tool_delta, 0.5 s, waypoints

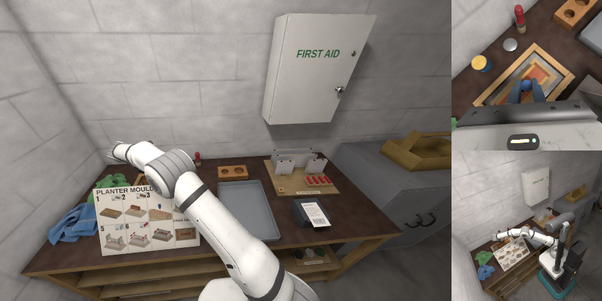R -345 542 577, 33 84 43, 80 0 -60, 21. Base. Head -5 36. Camera 704, 0 59 81, 100 0 0

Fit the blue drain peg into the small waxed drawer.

R492486496501500500479 E500500
